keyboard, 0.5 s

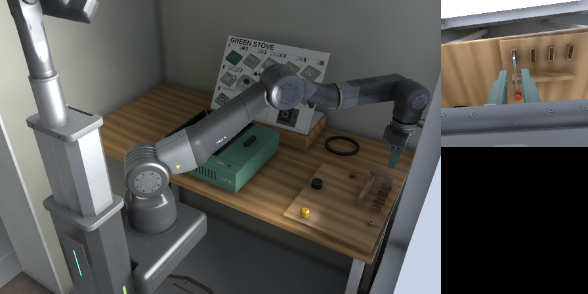R 524 714 998, 0 100 0, -56 0 -83, 20. Base. Camera 829, -1 55 84, 100 1 0

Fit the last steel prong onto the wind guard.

> a1 f40 w1
